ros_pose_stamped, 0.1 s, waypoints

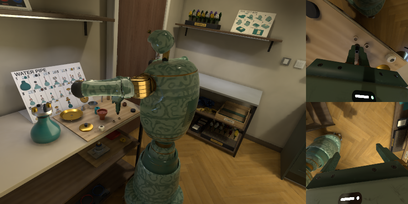R 192 -569 174, 0 0 -100, 0 -100 0, 110. L 346 100 86, 0 0 -100, -33 94 0, 12. Base. Camera -384 918 716, 44 -78 -44, -83 -54 13
right_pose: {position: {x: 0.1915, y: -0.5689, z: 0.1743}, orientation: {x: -1.000, y: 0.000, z: 0.000, w: 0.000}}
right_gripper: {position: 0.1100}
left_pose: {position: {x: 0.3462, y: 0.1003, z: 0.0855}, orientation: {x: -0.170, y: 0.985, z: -0.001, w: 0.000}}
left_gripper: {position: 0.0122}
base: {forward: 0.0000, left: 0.0000, turn_left: 0.000}

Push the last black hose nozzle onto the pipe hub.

right_pose: {position: {x: 0.1916, y: -0.5686, z: 0.1746}, orientation: {x: -1.000, y: 0.000, z: 0.000, w: 0.000}}
left_pose: {position: {x: 0.3547, y: 0.1170, z: 0.1035}, orientation: {x: -0.173, y: 0.985, z: 0.003, w: -0.007}}
left_gripper: {position: 0.0002}
base: {forward: 0.0003, left: -0.0006, turn_left: 0.000}
